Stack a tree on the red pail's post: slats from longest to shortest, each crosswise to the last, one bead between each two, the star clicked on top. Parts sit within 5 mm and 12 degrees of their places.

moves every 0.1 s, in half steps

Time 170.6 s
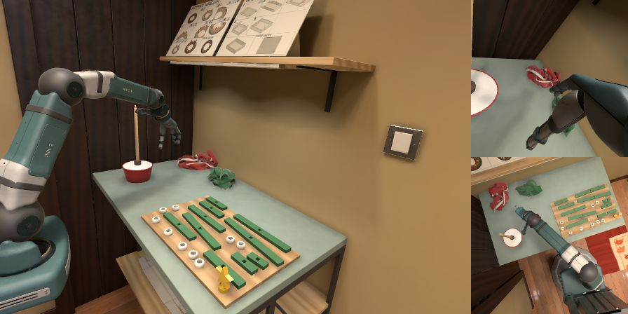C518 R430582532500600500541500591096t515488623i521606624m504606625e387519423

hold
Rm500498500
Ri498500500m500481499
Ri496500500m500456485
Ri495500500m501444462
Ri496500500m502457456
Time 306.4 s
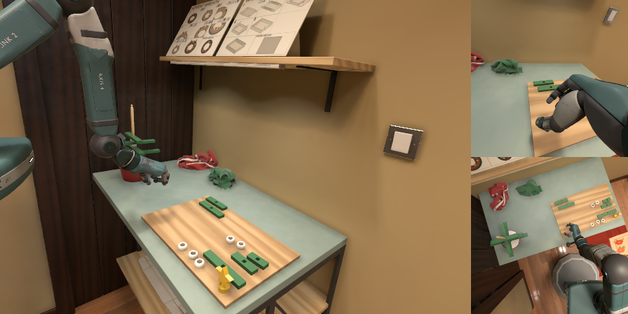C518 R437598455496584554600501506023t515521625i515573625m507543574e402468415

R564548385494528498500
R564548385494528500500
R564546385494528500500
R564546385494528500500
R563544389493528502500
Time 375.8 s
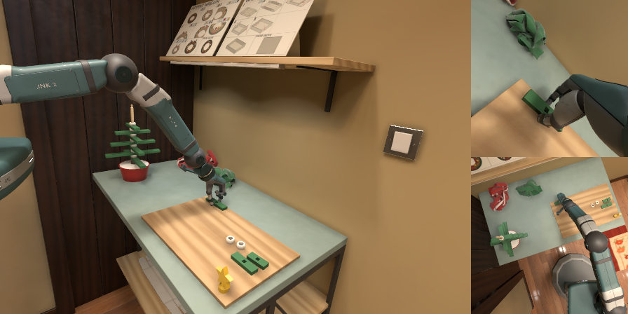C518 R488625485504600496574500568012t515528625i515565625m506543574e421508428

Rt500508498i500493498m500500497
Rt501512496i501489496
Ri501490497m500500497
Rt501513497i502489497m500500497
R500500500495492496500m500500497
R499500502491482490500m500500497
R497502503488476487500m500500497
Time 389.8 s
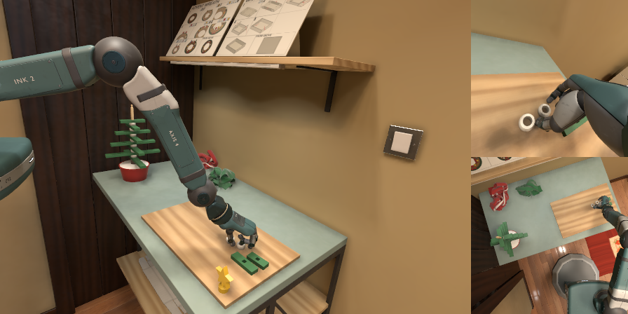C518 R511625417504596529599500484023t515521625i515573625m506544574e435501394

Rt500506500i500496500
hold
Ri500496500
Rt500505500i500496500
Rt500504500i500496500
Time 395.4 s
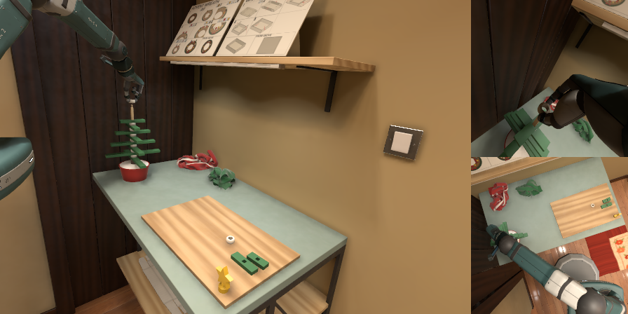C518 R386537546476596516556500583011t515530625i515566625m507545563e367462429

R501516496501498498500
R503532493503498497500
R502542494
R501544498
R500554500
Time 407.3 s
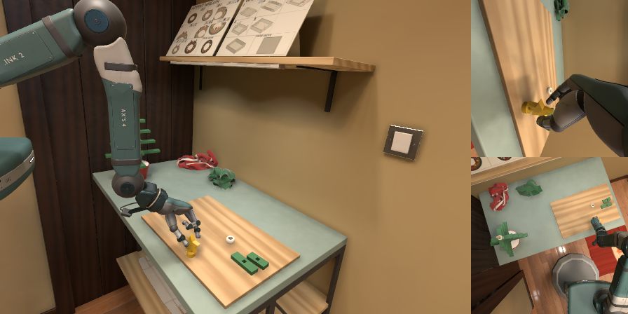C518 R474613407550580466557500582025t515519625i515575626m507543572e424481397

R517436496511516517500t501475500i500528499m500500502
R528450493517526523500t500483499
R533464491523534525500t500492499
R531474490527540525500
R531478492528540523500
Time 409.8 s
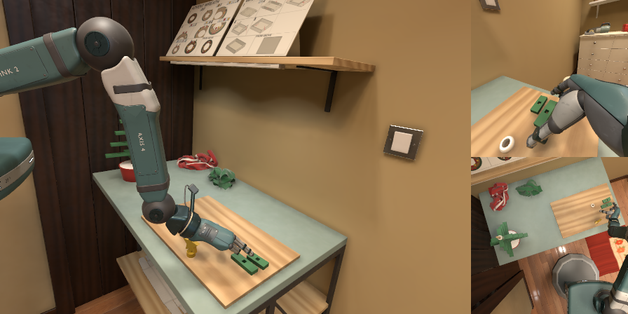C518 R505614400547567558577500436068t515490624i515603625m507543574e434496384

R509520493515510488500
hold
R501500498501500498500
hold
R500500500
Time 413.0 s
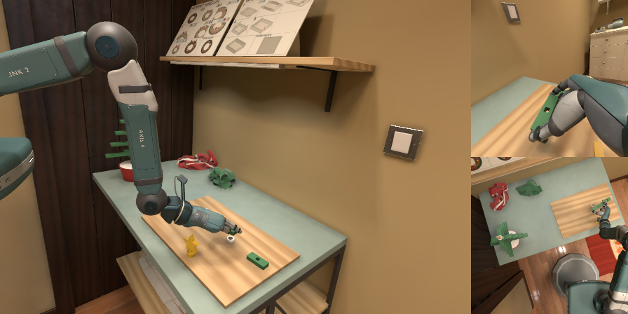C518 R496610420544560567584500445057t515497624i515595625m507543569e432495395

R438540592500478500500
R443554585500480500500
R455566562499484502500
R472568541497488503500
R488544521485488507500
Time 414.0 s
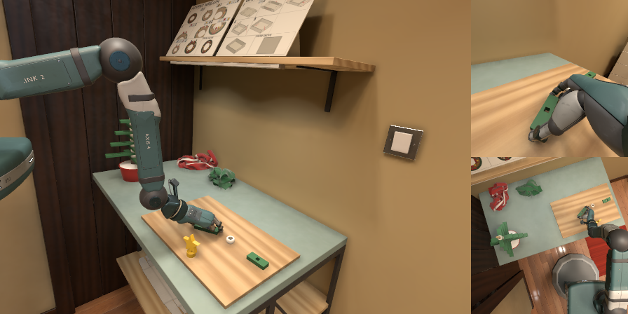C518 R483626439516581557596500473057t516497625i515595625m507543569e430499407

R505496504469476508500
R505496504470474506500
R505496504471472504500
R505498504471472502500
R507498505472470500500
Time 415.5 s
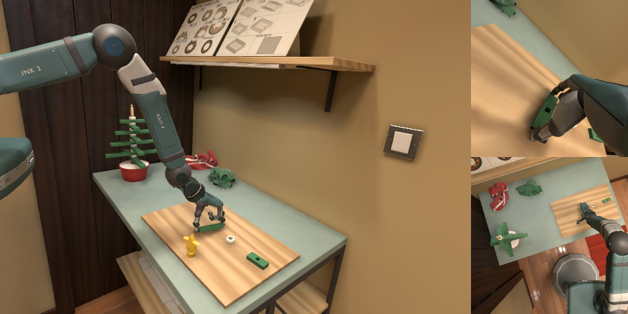C518 R485625440504600494587500550057t515498624i516596625m507543569e426493410

R500500504481468487500
R498502506482468485500
R498502506482468485500
R498502506483468483500
R498502506484470481500
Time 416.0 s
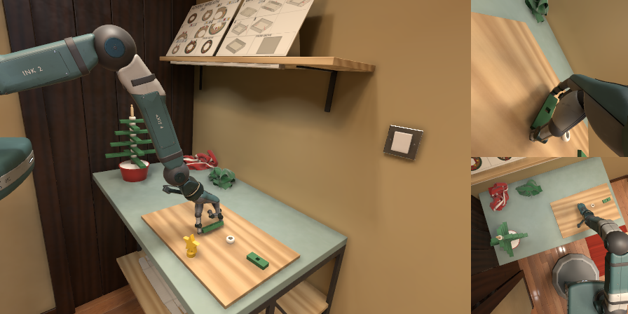C518 R486625441520596481569500572057t515498624i516596625m507543569e426494411

R497502503484470481500
R497502503484470479500
R495504502485472477500t501504501i499496501
R495504502486472475500
R497504503486474474500
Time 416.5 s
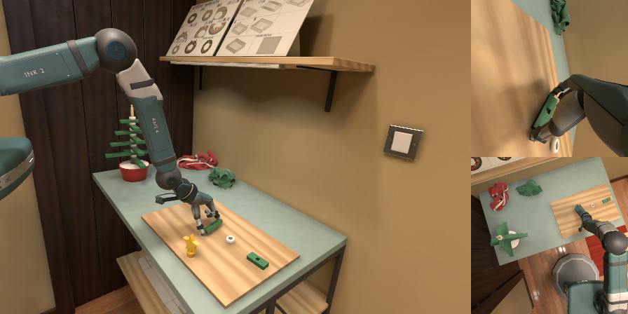C518 R486626442544587476548500588057t515498624i515596626m507543569e425495413

R495504502487476472500
R495504502488476470500
R496504500490480471500
R498502499492488480500
R500502500
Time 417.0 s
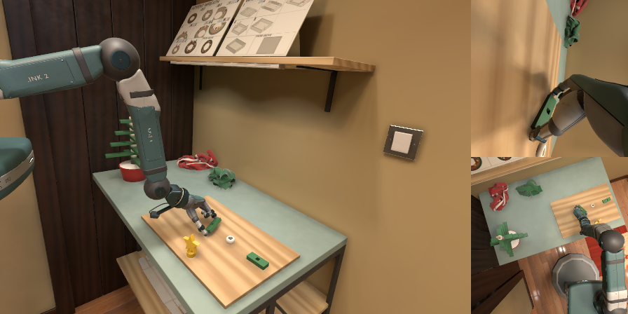C518 R486626442566571478532500595057t515498624i515596626m507543569e426500415

hold
R500500500500500500500
R500500500499498497500
R498502499497492486500
R496504500495488474500
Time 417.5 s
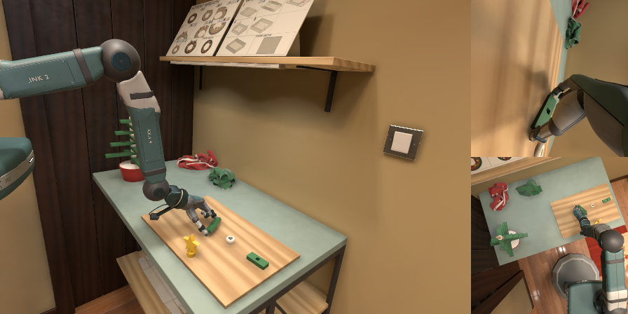C518 R486626442570568479529500596057t515498624i515596626m507543569e426501416

R496506500493488472500
R497506501494490476500
R498502499497494486500
hold
R500500500
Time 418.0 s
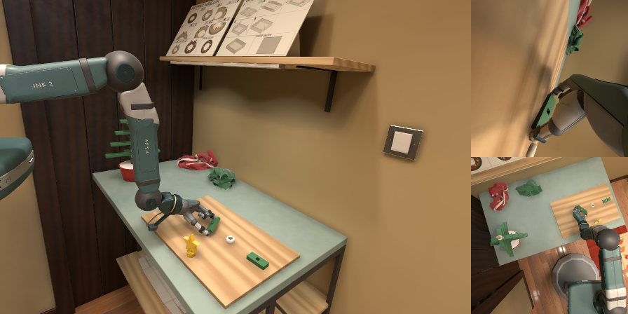C518 R485626442581555482522500598057t515498624i515596626m507543569e428506417

hold
R500496500t500506501i501494501
R497472501t500511501i501490501m500501499
R493446508500498500500t500514501i501486501m500500497
R475430527500492500500
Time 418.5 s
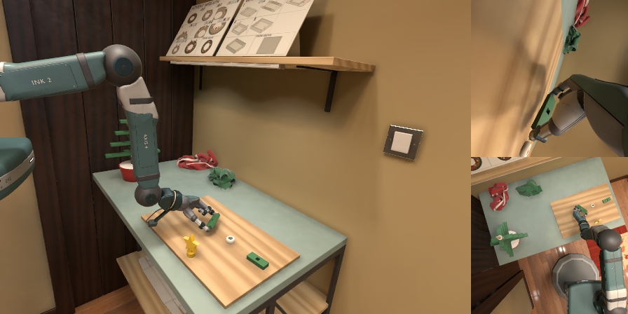C518 R485621443581555482522500598056t515498625i515594626m507544568e426501417

R454430545499488502500m500500497
R440434559500484504500m500500497
R436438564500484504500
R433440565501482503500
R433440567501482503500m500501498
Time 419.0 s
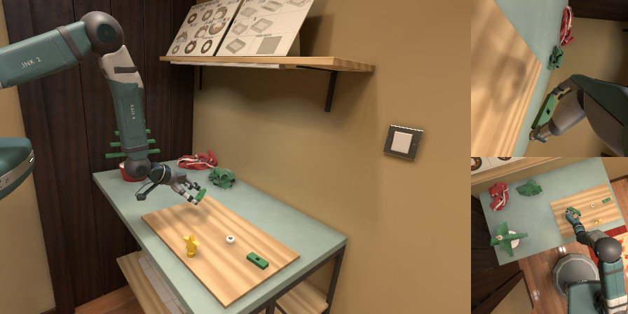C518 R471604457582557493509500600056t515498625i515594626m507544564e414484421

R432440569500482504500
R432440569500482504500
R432440569499480504500
R432440569499480504500
R433440567500482504500
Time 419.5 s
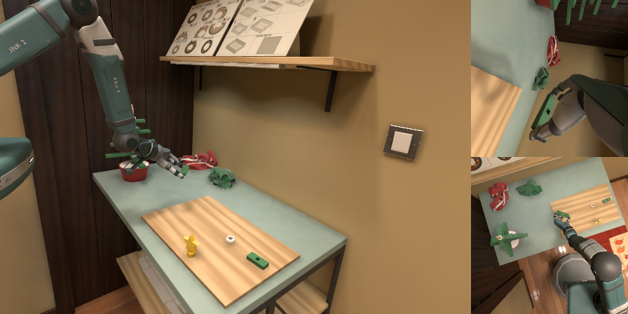C518 R454589475580560506492501600056t515498625i515594626m507545563e398470423

R432438569500482504500
R432438569500482504500
R432440569500482504500
R432440569501482503500
R430440568499482502500
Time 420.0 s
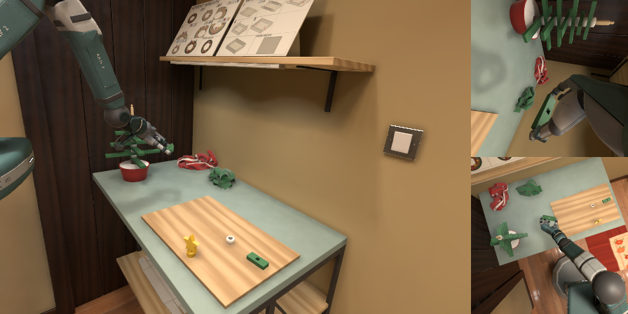C518 R437573492576562518477500597056t515498625i515594626m507545563e383460420

R430440568499482504500
R430440568499482504500
R432438569499484504500
R430440568499484504500
R429438570500484504500
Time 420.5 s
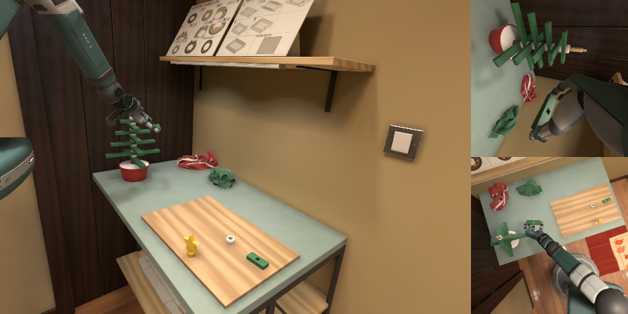C518 R420558510571564529462501593056t515498625i515594626m507545563e373454416

R429440570500484504500
R430438568499484504500
R430440568499486504500
R430440568499486504500
R427444569499486504500
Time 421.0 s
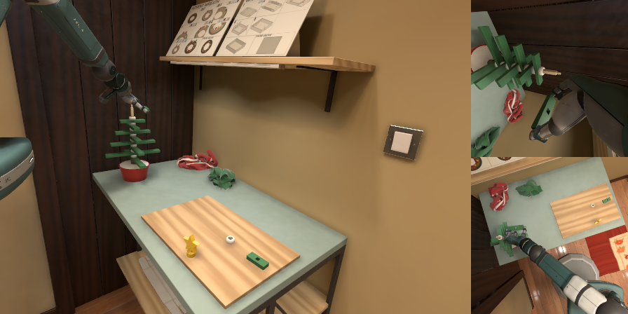C518 R403543527565567536451500587056t515498625i515594626m507545563e366453416

R424456572499486502500
R423474574499486502500
R433494567499488502500
R447506551500490500500
R469508527502494501500
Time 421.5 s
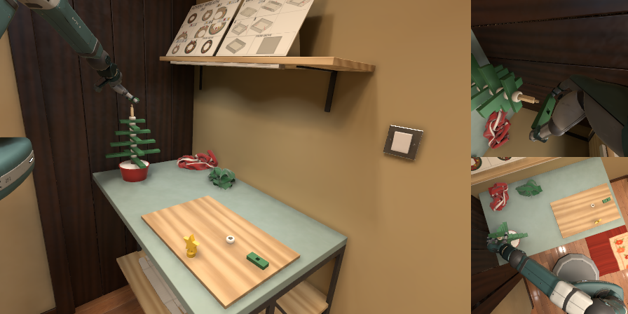C518 R386537544559568542441501581056t515498625i515594626m507545563e363457423

R486502510
hold
R498500499
hold
hold
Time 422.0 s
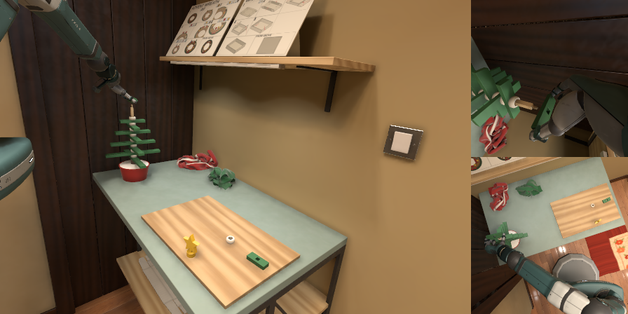C518 R384538546559568544441500581056t515498625i515594626m507545563e362457424

hold
R521494473500504500500t502514501i500488501
R542492450500508500500
R554500435500510500500
R556518435500512500500
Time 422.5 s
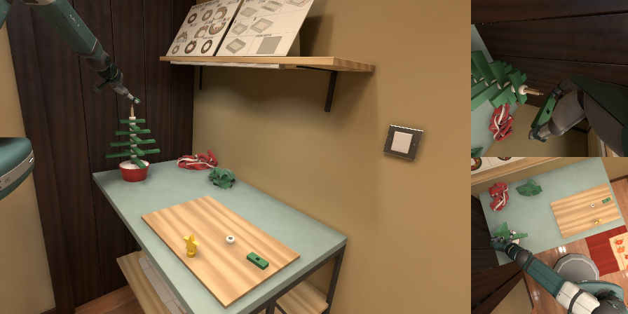C518 R392537536561568540445500584056t517499625i515594626m507545563e363454419

R553538443500510500500
R549548450498510499500t499513501
R545552453498510499500
R543552452500510500500
R543552454500510500500
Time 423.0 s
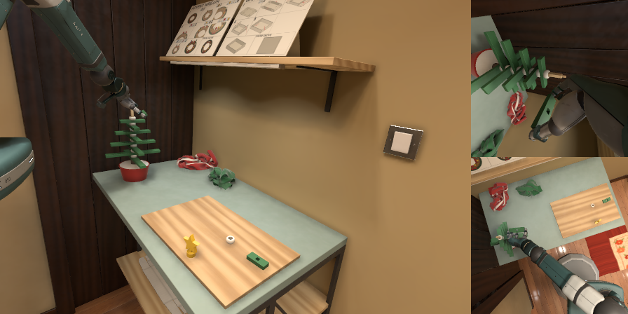C518 R403550523565568535453500588056t516499625i515594626m507545563e367453416

R543552454500510500500
R543552454500510500500
R543552454500510500500
R543554454500510500500
R543554454500510500500
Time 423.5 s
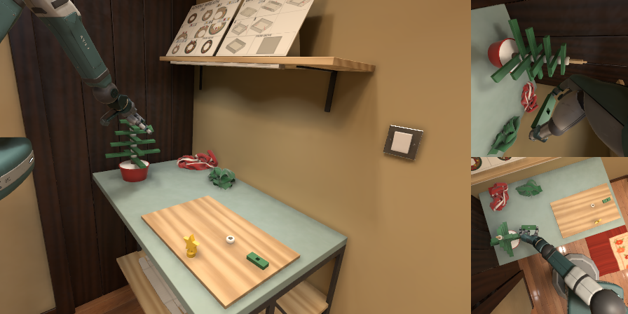C518 R414563511567568529461499592056t516499625i515594626m507545563e372456419

R543552452500510500500
R543552452498512499500
R542552451500512500500
R543552454500512500500
R543554454500512500500
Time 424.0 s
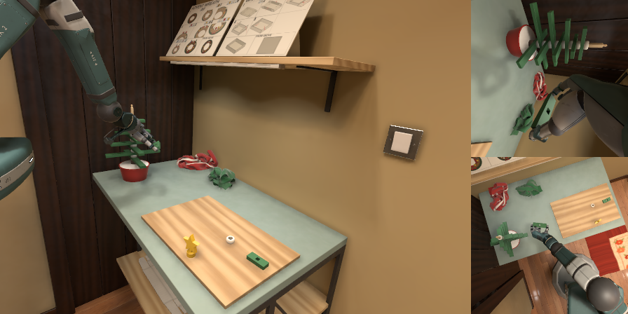C518 R424577499570568522470499596056t516499625i515594626m507545563e379460423

R543552454500512500500
R541552453500512500500
R541552453498512499500
R541552453498512499500
R543552452500512500500
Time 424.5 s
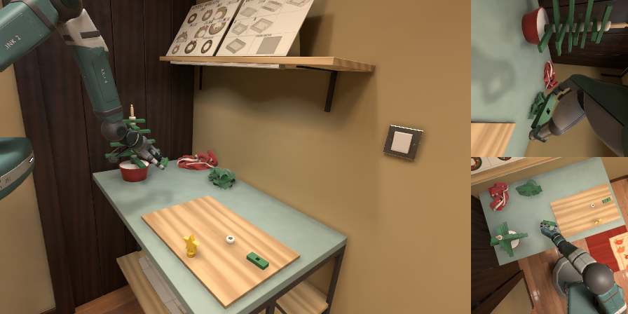C518 R434590487572568514481500598056t516499625i515594626m507545563e388467428

R543552452500512500500
R543552454500512500500
R543552454500512500500
R543554454500514500500
R541554453500514500500t499513501i501487501
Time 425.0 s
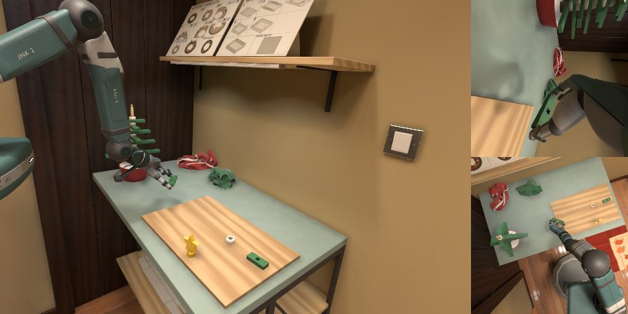C518 R445604476573568506492500600056t516499625i515594626m507545563e399478430

R541552453501512498500
R541554453501512498500
R538558456500512500500
R526560471500508500500
R511558487
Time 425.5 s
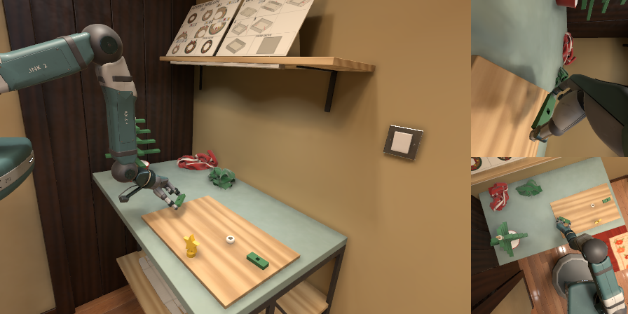C518 R453619466573568499501500600056t515499625i515594626m507545563e410491431

R501552496
R501542498
R501524498
R500508500
hold
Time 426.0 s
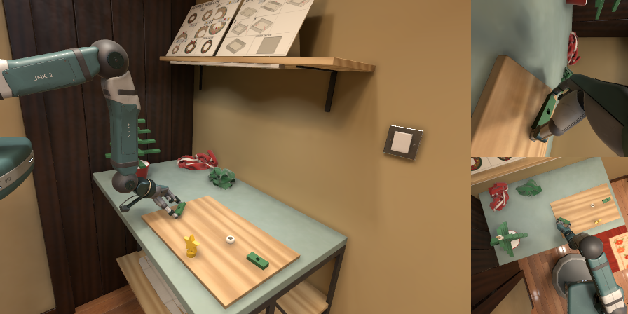C518 R453626466574568499501500600056t515499625i515594626m507545563e413499433

hold
Rt500510501i500490501
Rt500503500i500497500
Rt500499500i500501500
Rt500497500i500503500
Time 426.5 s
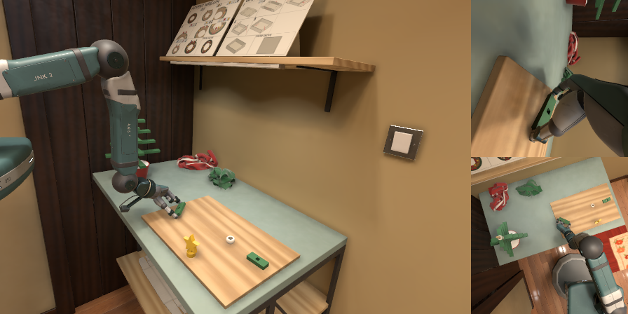C518 R453626466574568499501500600059t515497624i515596625m507545563e413499434

Rt500495500i500505500
Rt500495500i500506500m500499505
Rt500497500m500498507
Ri501501500m500498508
Rm500500506
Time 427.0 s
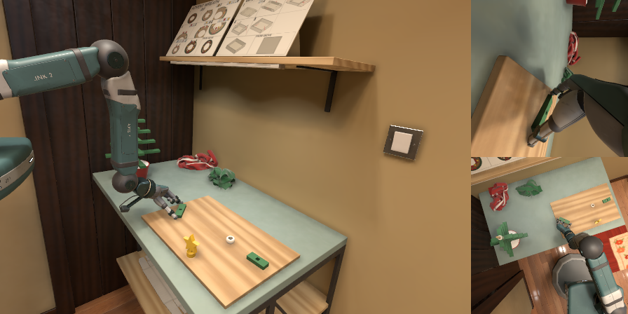C518 R453626466573568499501500600065t515492624i515601625m507542570e413499434

Rm500501505
hold
hold
hold
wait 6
R504480500500504506500
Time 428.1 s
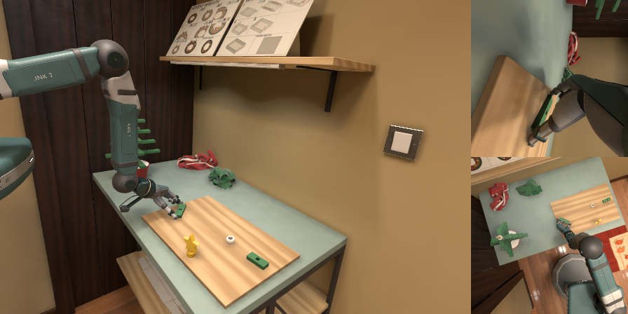C518 R453626466574568499501500600066t515492624i515601625m507544574e413499434

R509464499500506511500
R509474499501506509500
R506502500500504506500
R504522501
R502526501
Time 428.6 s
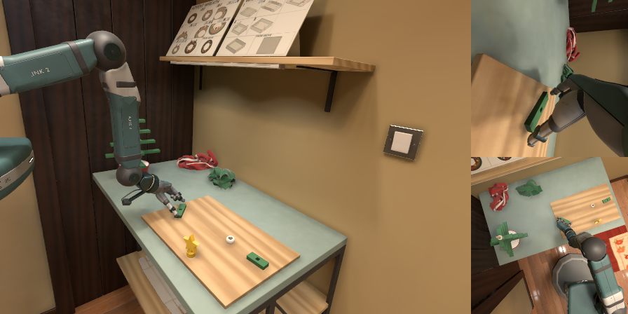C518 R454624466569572496505500600066t515492624i515601625m507544574e412495432

R501516498
R499506497
hold
hold
Rt501505500i500496500
R500500500i500496500
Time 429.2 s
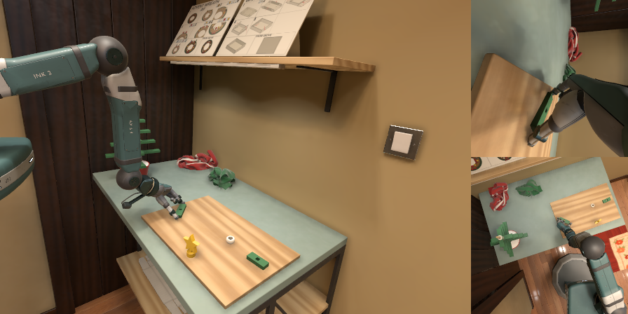C518 R454626466569572496506500600064t515493624i515600626m507544574e413497432

Rt500504500
Rt500501500i500504499
Rt500503501i500504499m500500498
R498502499500496494500t500505501i500502499m500500497
R498502499499492485500t500503501i500499500
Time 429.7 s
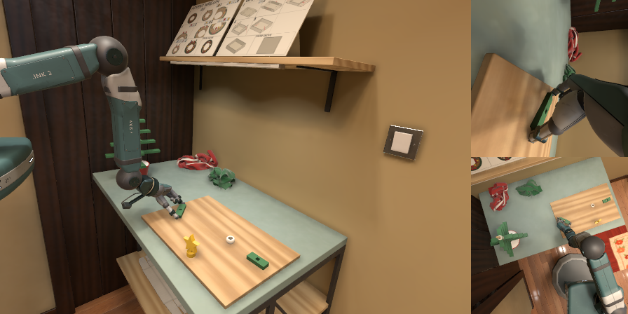C518 R454626466570571497505500600060t515496625i515598626m507544572e413498433

R496504499500488477500m500500497
R497506497501488475500
R497506497500490477500t500503500i500502499
R499504497501492481500
R499504497500496489500
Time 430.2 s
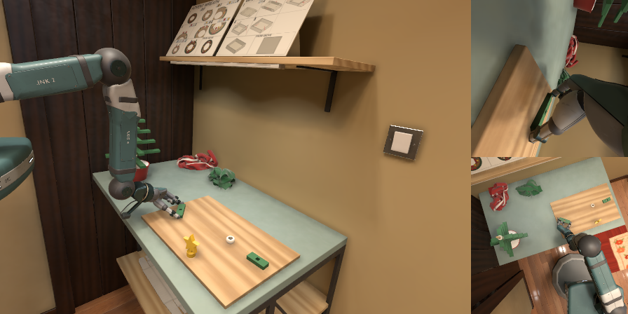C518 R454626466582556504496499600059t515496624i514596626m507544570e414505435

hold
R501502498
hold
R501496498t501506501i502501500
R500472500t501510502i502496501m500500498
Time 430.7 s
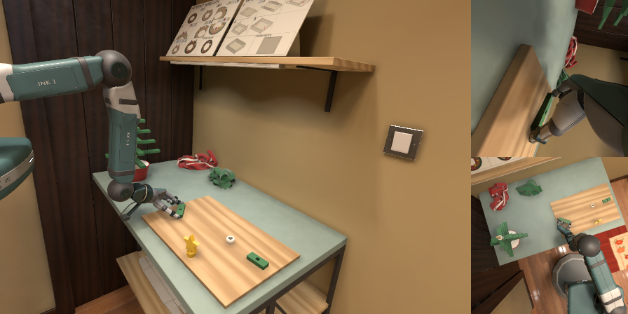C518 R454626466583555504495499600059t515496624i514596626m507544570e414505435

R495444507500498500500t500513502i501493501m500500497
R481422523499494502500i500493501m500500497
R464416540499488502500i500497500m500500497
R453414553499486504500t500495498i500512497m500500507
R449416558499484504500i499513497
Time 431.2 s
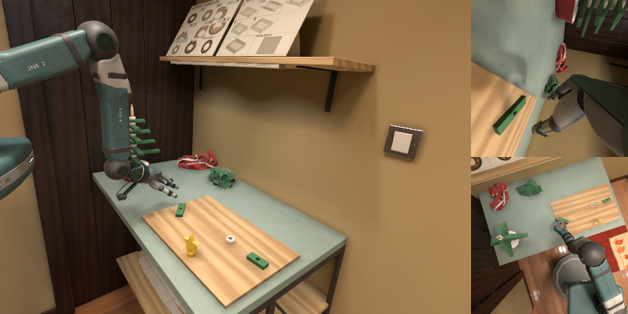C518 R447608473582556510488500599042t515508626i516585629m507544567e405487433

R448416560500484504500t500496499
R445418561500484504500t500502500i500507498
R445418561500484504500t500505500i500505498
R461442543499490504500t500504500i500505498
R482474521i500509498
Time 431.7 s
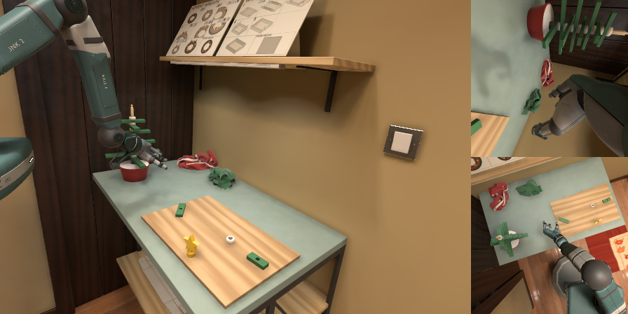C518 R435588487578559519476500597047t515507625i515593627m507544574e389469429

Rt500503500
hold
Rt500503500
Rt500503500
R500500500500500500500
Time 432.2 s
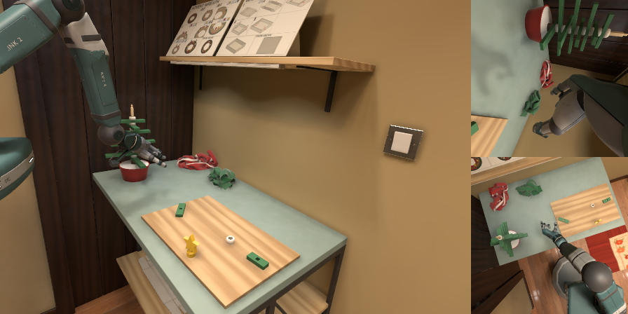C518 R434588488578560520476500597047t515511625i515601625m507544574e389469429

Rt500503500
hold
Rt500502500
Rt500502500
hold
Rt500497500
Rt500501499i500496501
Ri500496500
Rt500502500
Rt500503500i500497499
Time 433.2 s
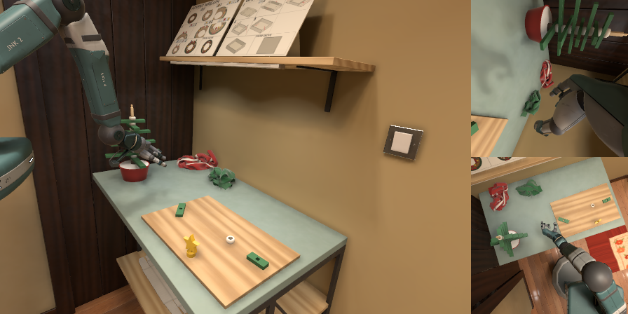C518 R434588488578560520475500597041t515514624i515597626m507544574e389469429

Ri500496500
Rt500502500i500495500
Rt500502500i500494500
Ri500495500
Ri500495500
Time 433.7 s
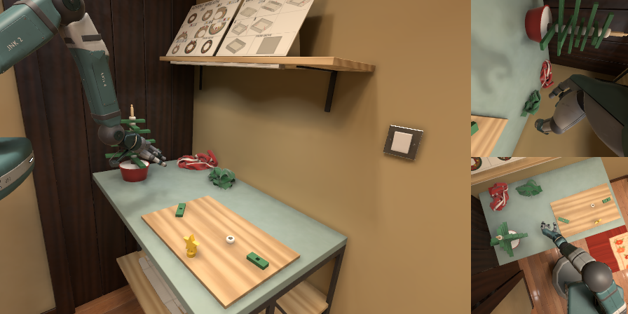C518 R434588488578560520475500597034t515517624i515589625m507544574e389469429

Rt500496500i500494500
Rt500496500
Ri500495500
Ri500495500
Ri500495500
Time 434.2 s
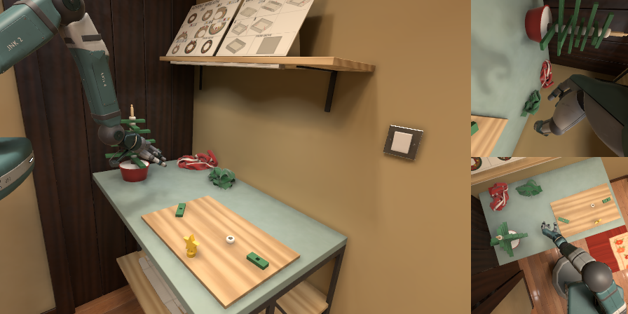C518 R434588488578560520475500597034t515513624i515581625m507544574e389469429

Ri500495500
Ri500495500
Ri500495500
Ri500495500
Ri500495500
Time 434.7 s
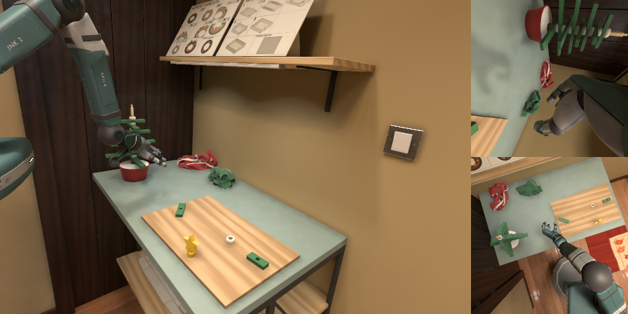C518 R434588488578560520475500597031t515513624i515574625m507544574e389469429

Ri500495500
Ri500495500
Ri500495500
Ri500495500
Ri500495500
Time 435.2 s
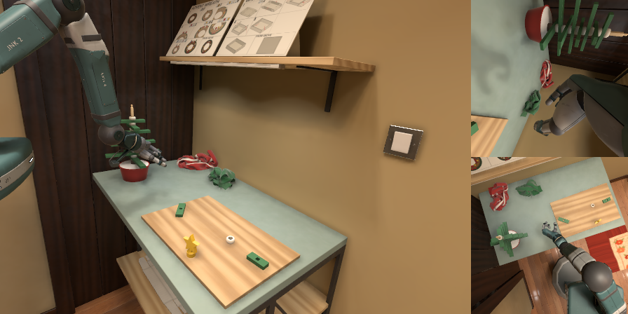C518 R434588488578560520475500597027t515513624i516567625m507544574e389469429

Ri500495500
Ri500495500
Ri500495500
Ri500495500
Ri500495500
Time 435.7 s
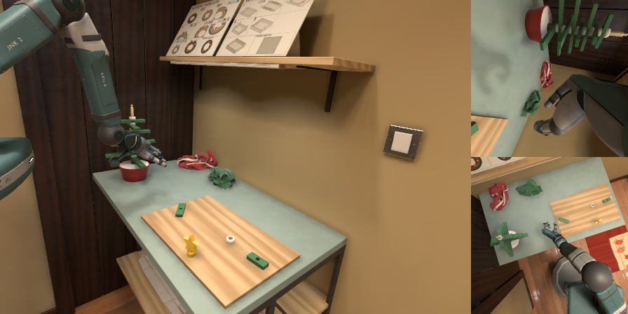C518 R434588488578560520475500597023t515513624i516559626m507544574e389469429

Ri501495500
Ri501494500
Ri501494500
R501500498499502502500t500508500i499504501
R507508492497508514500t500507500i499520499
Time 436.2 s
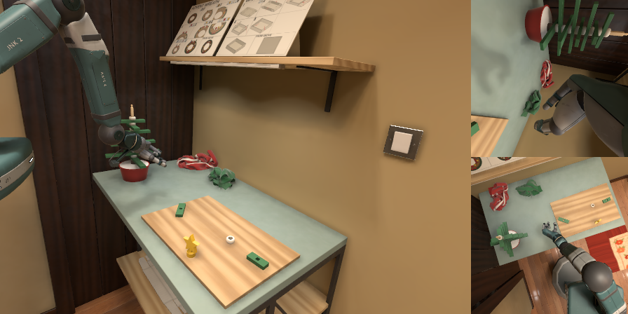C518 R434588488577561519476500597018t515516624i516555627m507544574e389469428

R513516488495516526500i498521500
R517524483495524537500i499517499
R520526482495530541500i500506499
R520526480497534542500
R520526480498536540500
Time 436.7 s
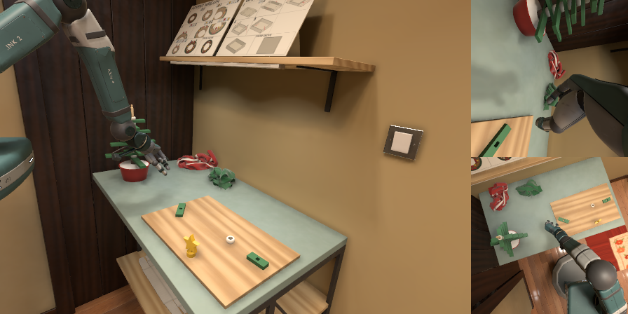C518 R438595483555583500500499600024t515520624i515573626m507544574e391468426

R520526480501538539500
R520526482503540537500
R518524481506540534500
R518524481509542533500
R517520483510544529500
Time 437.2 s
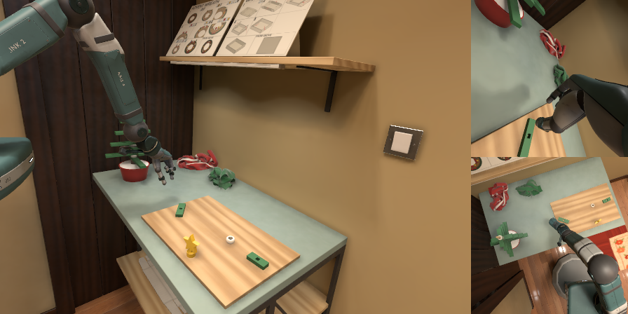C518 R442602478525596491536500593023t515520624i515573626m507544574e396471425

R518520481513544528500
R518520481514544525500
R516520480516544525500
R516518480517544523500
R516518480519544522500
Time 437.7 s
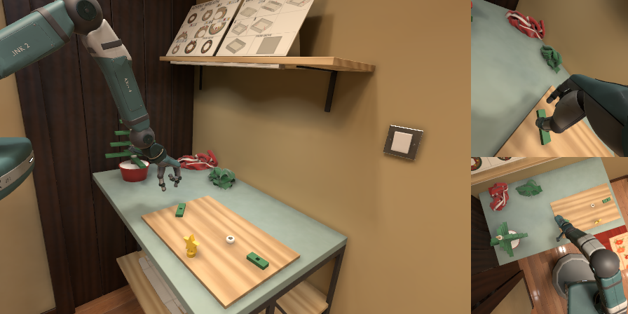C518 R445607474500600499569500572023t515520624i515573626m507544574e401474424

R514518480521546518500
R515518478523546517500
R514518475524544515500
R513516477527544514500
R513516477529544513500
